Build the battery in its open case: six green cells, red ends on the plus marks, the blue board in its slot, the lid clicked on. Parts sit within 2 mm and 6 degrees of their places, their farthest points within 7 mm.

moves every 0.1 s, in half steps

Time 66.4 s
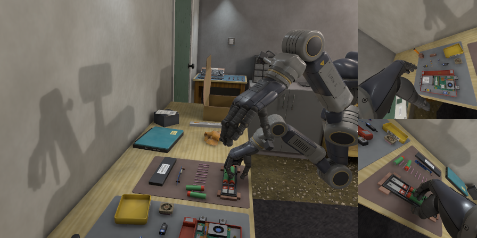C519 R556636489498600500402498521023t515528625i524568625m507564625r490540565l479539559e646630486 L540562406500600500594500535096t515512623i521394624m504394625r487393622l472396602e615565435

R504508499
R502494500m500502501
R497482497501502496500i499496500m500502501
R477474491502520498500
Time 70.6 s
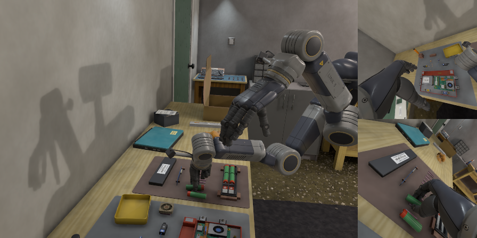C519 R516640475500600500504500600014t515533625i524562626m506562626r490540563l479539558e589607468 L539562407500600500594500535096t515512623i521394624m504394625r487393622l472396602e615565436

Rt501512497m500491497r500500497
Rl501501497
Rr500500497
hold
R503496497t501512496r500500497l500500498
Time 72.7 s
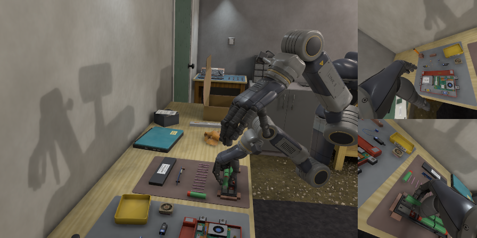C519 R543633474500600500402500519014t515532625i524561626m506561626r490543556l478542550e627630488 L539562407500600500594500535096t515512623i521394624m504394625r487393622l472396602e615565435

hold
R504504499
R506512499
R503520497
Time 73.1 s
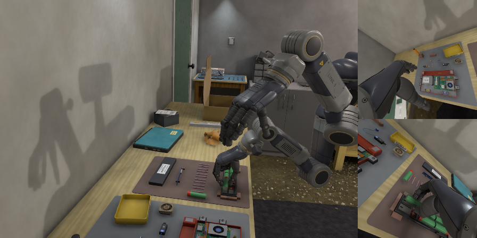C519 R543634474500600500402500520014t515532625i524561626m506561626r490543556l478542550e629630488 L539562407500600500594500535096t515512623i521394624m504394625r487393622l472396602e615565435

R503522497
R504514499
hold
hold
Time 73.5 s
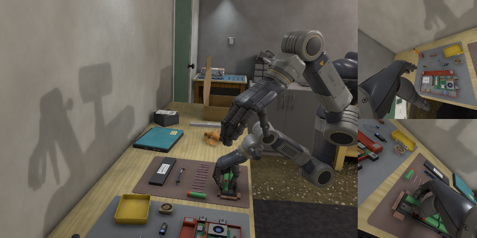C519 R543637474500600500402500520014t515532625i524561626m506561626r490543556l478542550e631630488 L539562407500600500594500535096t515512623i521394624m504394625r487393622l472396602e615565435

R502500500t500507498i499496499m500497499
R502498500t500499500i500499500m500499500
R504486499t500499500i500502500m500502500
R506476499t500498500i500503500m500503500
R514476497t500497500i500505500m500504500
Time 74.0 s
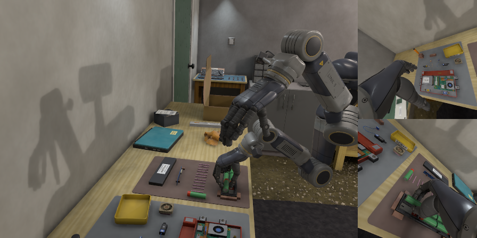C519 R544635474500600500402500520018t514530625i524563626m506563626r490543556l478542550e629630488 L539562407500600500594500535096t515512623i521394624m504394625r487393622l472396602e615565435

R521482495m500504500
R519494496r500499502l500499501
R516506496t501500500m500501500r500498506l501498505
R510518498i500499499r500499505l500498504
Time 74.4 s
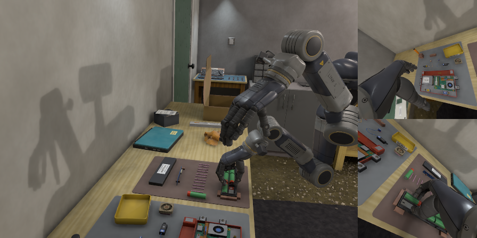C519 R547634473500600500402500520024t514528625i524566626m506566626r490542558l478541552e631630489 L539562407500600500594500535096t515512623i521394624m504394625r487393622l472396602e615565435

R505524497m500499499r500499503l501499506
R503516497r500498504l500499504
Rl501499504
Ri500501501m500501501r500499503l500500502
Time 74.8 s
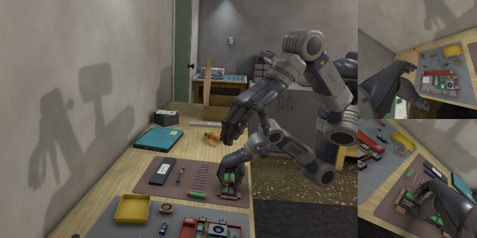C519 R547635473498600500402499520022t515528625i524565624m506564625r490539563l478539558e633630489 L540562407500600500594500535096t515512623i521394624m504394625r487393622l472396602e615565435

Rm500502501
R504510499501500496500r500501501
R504496499r500501501
R497482497501494496500i500502501m500503501
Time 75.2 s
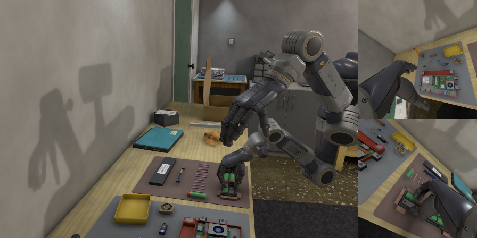C519 R548635473500600500402500520023t515528625i524565625m506566625r490540565l478539559e633630489 L539562406500600500594500535096t515512623i521394624m504394625r487393622l472396602e615565435

R475472491500470498500m500501501
R458472487500444500500m500499500r500500501
R451482484500430500500i500499500
R449492483500424502500l501500501
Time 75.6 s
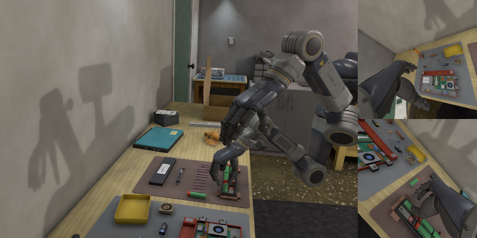C519 R540631470501600500401501484023t515528625i524566626m506566626r490540566l478539559e622629487 L539562407500600500594500535096t515512623i521394624m504394625r487393622l472396602e615565435

R449496483500420502500
R449498485498420500500
R449498485498420500500
R449500485498422502500
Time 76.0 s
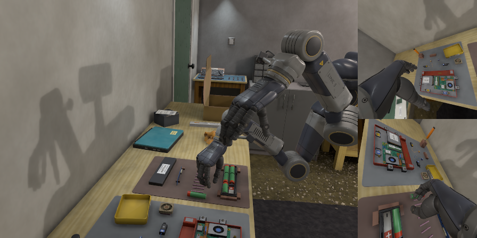C519 R529630467501600500422501437022t515528625i524565626m506565626r490540566l479539560e606623489 L539562407500600500594500535096t515512623i521394624m504394625r487393622l472396602e615565435

R451504484500424502500
R456510486500428502500
R471518488498450502500
R484522493498474500500
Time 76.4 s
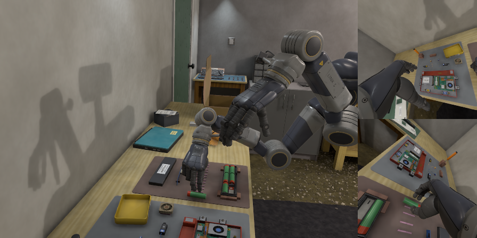C519 R518632464500600500467500406022t515528625i524565626m506565626r490540566l479539560e591614491 L539562407500600500594500535096t515512623i521394624m504394625r487393622l472396602e615565435

R495516497500490500500
hold
hold
hold
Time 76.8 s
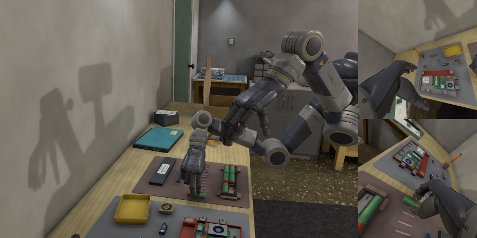C519 R517635464501600499474500403022t515528625i524565626m506565626r490540566l479539560e590613491 L539562407500600500594500535096t515512623i521394624m504394625r487393622l472396602e615565436

R502508498500500502500
R502518498
R503522497
R504520499
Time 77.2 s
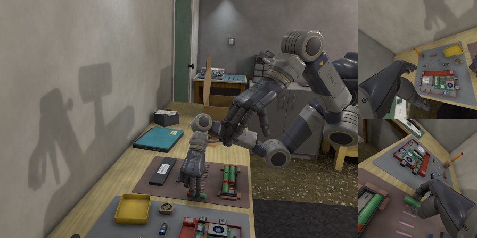C519 R517638464500600500474500403022t515528625i524565626m506565626r490540566l479539560e591614491 L539562407500600500594500535096t515512623i521394624m504394625r487393622l472396602e615565435

R504510499
hold
hold
hold
Rt500506500i500495500m500495500
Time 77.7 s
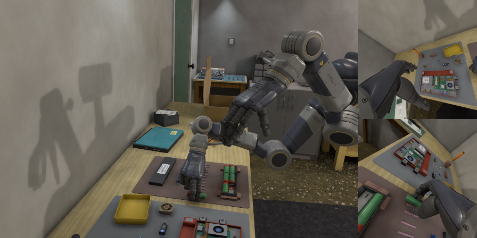C519 R517640464500600500474500403022t515528625i524565626m506565626r490540566l479539560e592614491 L539562407500600500594500535096t515512623i521394624m504394625r487393622l472396602e615565435

Ri500494500
Rt500507500i500494500m500494500
Rt500503499i500495499
Rt500507498i499497499m500498499l500500499
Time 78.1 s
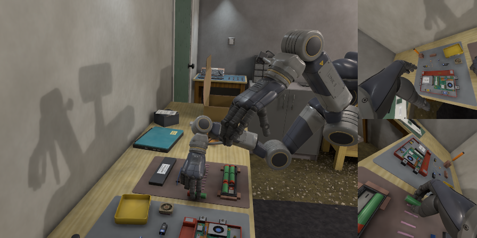C519 R517640464500600500474500404016t515530625i524560626m506561626r490540566l479539560e592614491 L539562407500600500594500535096t515512623i521394624m504394625r487393622l472396602e615565435

R502500498t501512496i499496498m500496497r500500497l500500498
Rt501516495i499495498m500495497l500500497
Rr500500497
Rt501514496i499494498r500500497l501500497
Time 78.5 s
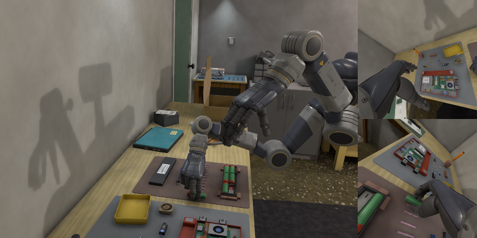C519 R517640464500600500474500404014t515532625i524560626m507561625r490540563l479539557e592614491 L539562407500600500594500535096t515512623i521394624m504394625r487393622l472396602e615565435

Ri499493498r500500497
Rr500500497l501501498
R502496500r500500497l500500498
R502484500
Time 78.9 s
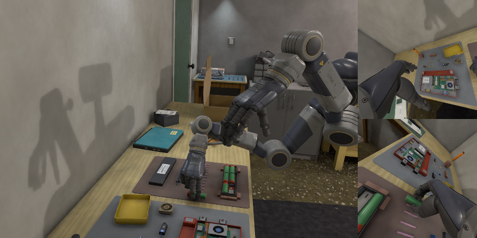C519 R517640464500600500474500403014t515532625i524560626m507561625r490540560l479540554e592614491 L539562407500600500594500535096t515512623i521394624m504394625r487393622l472396602e615565435

R504470499500504500500m499494498r500501497l500500498
R517456502498518502500
R532452507497536505500
R545464510497552507500t502513496r499501499l500501499
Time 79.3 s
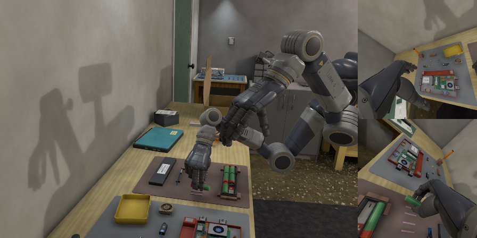C519 R521631465497600499456497410014t515532625i524560626m506561625r491541557l479540552e595617491 L539562407500600500594500535096t515512623i521394624m504394625r487393622l472396602e615565435

R550482513495564507500
R552494513495570507500
R552498511495570507500r500501499l500501499
R552498511496570509500
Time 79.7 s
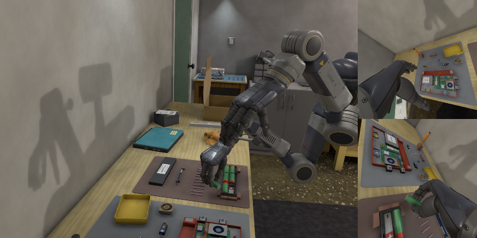C519 R532630468490600498417491444014t515532625i524560626m506561625r490542557l478541551e615627489 L539562407500600500594500535096t515512623i521394624m504394625r487393622l472396602e615565435

R552498513496570509500
R552498511495570507500
R550500511495570507500
R550502511496566509500
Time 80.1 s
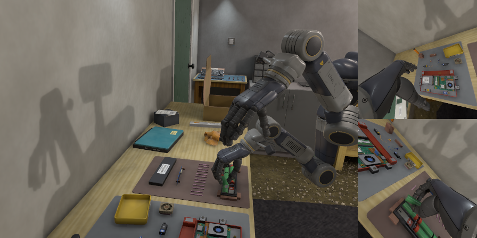C519 R541630470485599501402485488014t515532625i524560626m506561625r490542556l478542551e634630489 L539562407500600500594500535096t515512623i521394624m504394625r487393622l472396602e615565435

R548506512495560507500
R535510508497540505500
R522514505498520502500
R513510501500508500500
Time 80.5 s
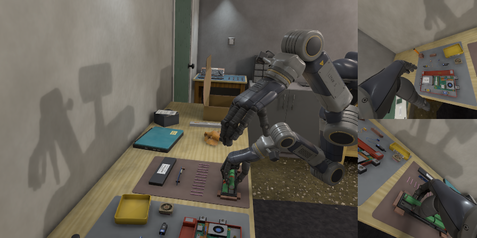C519 R549632473481598504404481519014t515532625i524560626m506561625r490542556l478542551e643630492 L539562407500600500594500535096t515512623i521394624m504394625r487393622l472396602e615565435

hold
hold
R502500500
hold
R502506500
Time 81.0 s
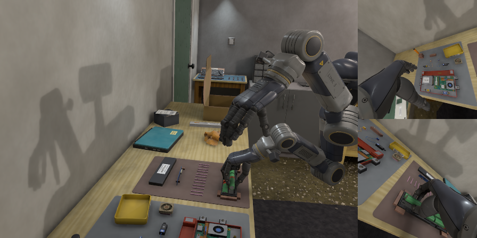C519 R549633473481598504404481519014t515532625i524560626m506561625r490542556l478542551e644630493 L539562407500600500594500535096t515512623i521394624m504394625r487393622l472396602e615565435

R502514498500502500500
R502516498
R502512500
R502506500
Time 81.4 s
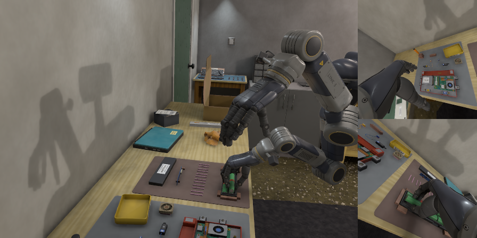C519 R549636472482598504404481520014t515532625i524560626m506561625r490542556l478542551e645630493 L539562407500600500594500535096t515512623i521394624m504394625r487393622l472396602e615565435

R502502500
hold
hold
R502500500499500494500t501507499i499497499m500497499
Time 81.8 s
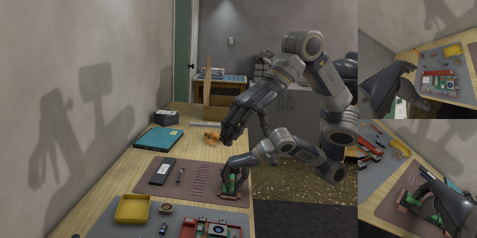C519 R549636472482598504404482520014t515532625i524560626m506561625r490542556l478542551e646630493 L539562407500600500594500535096t515512623i521394624m504394625r487393622l472396602e615565435

R502498500498500490500t500501500i500500501m500499500
R502490500497500488500t500499500i500502500m500502500
R506484499497500488500t500498500i500503500m500503500
R514482497497498488500t500497499i500504499m500504499
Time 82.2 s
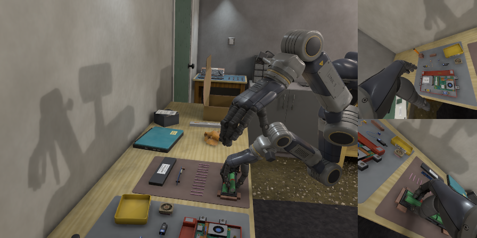C519 R549635472490599502403490521018t515530625i524562626m506563626r490542556l478542551e640631491 L539562407500600500594500535096t515512623i521394624m504394625r487393622l472396602e615565435

R519486496497498488500m500503500
R518494496497500488500i500503500r500500503l501498502
R514504497497500488500r500499504l501497503
R508516498498500492500r500497505l500499504
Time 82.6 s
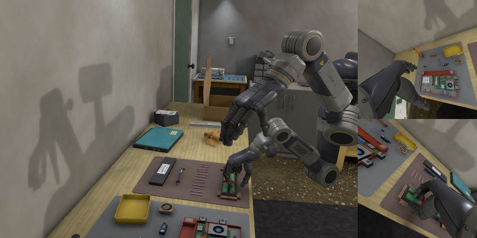C519 R553634472499600500402499520023t515527624i524566626m506566626r490541559l479539553e637631490 L539562407500600500594500535096t515512623i521394624m504394625r487393622l472396602e615565435

R506524499t500501500r500499506l500499503
R506520499
Ri500499499l500500502
R506514499i500498499r500500502
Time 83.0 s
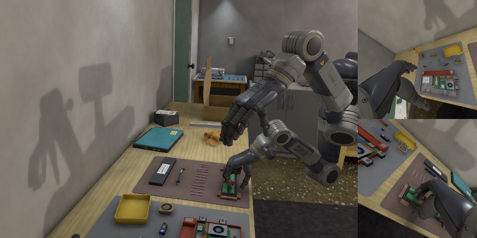C519 R553636472498600500402498520023t515528624i524567625m506565624r490541564l478539556e638631490 L540562407500600500594500535096t515512623i521394624m504394625r487393622l472396602e615565435

Rl500500502
R506510499t500504500i499495500m500498501r500500502l501500503
R506498501m500497501r500500501
R501482504t500504500
